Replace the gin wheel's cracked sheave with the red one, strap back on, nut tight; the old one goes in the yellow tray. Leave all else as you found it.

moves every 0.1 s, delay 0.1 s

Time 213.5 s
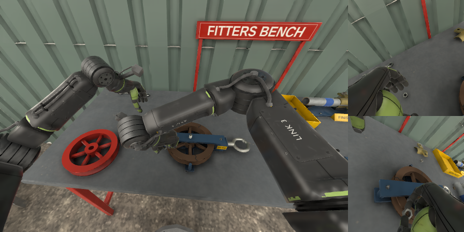C542 R492608325500600501564500577005t518532606i519561609m506545563r490543556l478542550e549539316 L460584361525597499492500400058t515490624i521417625m504417625r488416622l473414609e397570288 E493542

R546494529500494500500e552489495 L485497506
R546494529500494500500
R545494528500494500500
R545494528500494500500 L503499498
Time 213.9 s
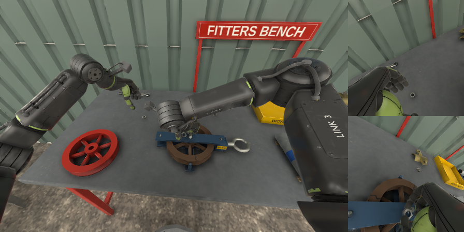C542 R509606336500600500557500582005t518532606i519561609m506545563r490543556l478542550e566536314 L456583362526597498492500400058t515490624i521417625m504417625r488416622l473414609e396570287 E493542

R545494529500494500500 L512500494500500501500
R544494529500494501500 L524502489500500502500
R544494529500494501500 L536503485501500504500
R545494529501494500500 L544504482501500505500
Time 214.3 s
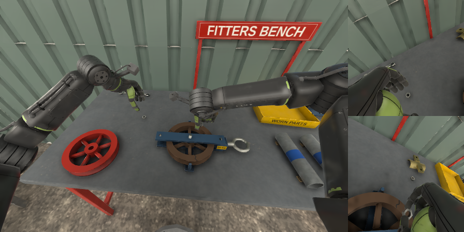C542 R529604349499600500549501587005t518532606i519561609m506545563r490543556l478542550e587536307 L463584360524597498492500400058t515490624i521417625m504417625r488416622l473414609e397570288 E493542

R545494530501494500500 L548504479500500505500
R544495529501494500500e526503481 L548505479500500505500e528495516
R539502526501494500500 L547505479500500506500
R533510522501494500500 L546505479500500506500
